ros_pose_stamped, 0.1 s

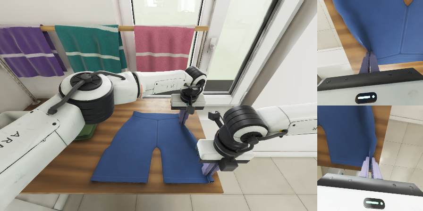R 312 -172 17, 1 1 -100, -1 -100 -1, 9. L 539 -115 17, 14 0 -99, 0 100 0, 4. Base. Head 0 42. Camera 153 0 467, 74 0 -67, 0 -100 0
right_pose: {position: {x: 0.3119, y: -0.1720, z: 0.0167}, orientation: {x: -1.000, y: 0.003, z: -0.003, w: 0.003}}
right_gripper: {position: 0.0089}
left_pose: {position: {x: 0.5385, y: -0.1145, z: 0.0172}, orientation: {x: 0.000, y: 0.998, z: -0.001, w: 0.070}}
left_gripper: {position: 0.0040}
base: {forward: 0.0000, left: 0.0000, turn_left: 0.000}
head: {pan: 0.000, tilt: 0.734}

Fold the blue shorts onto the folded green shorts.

right_pose: {position: {x: 0.3119, y: -0.1680, z: 0.0277}, orientation: {x: -1.000, y: 0.003, z: -0.002, w: 0.002}}
right_gripper: {position: 0.0054}
left_pose: {position: {x: 0.5395, y: -0.1115, z: 0.0242}, orientation: {x: 0.000, y: 0.997, z: -0.002, w: 0.071}}
left_gripper: {position: 0.0000}
base: {forward: -0.0001, left: 0.0000, turn_left: 0.000}
head: {pan: -0.002, tilt: 0.733}
